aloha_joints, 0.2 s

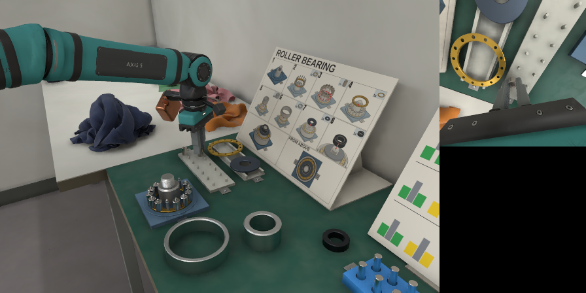R joints 5 20 87 0 72 -107, 846 -69 33, 0 0 -100, -98 -21 0, 15. Camera 194 -679 486, 69 57 -45, 61 -79 -6
[0.087, 0.353, 1.522, 0.001, 1.262, -1.872, 0.14]

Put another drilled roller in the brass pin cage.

[0.089, 0.351, 1.516, 0.001, 1.271, -1.873, 0.08]
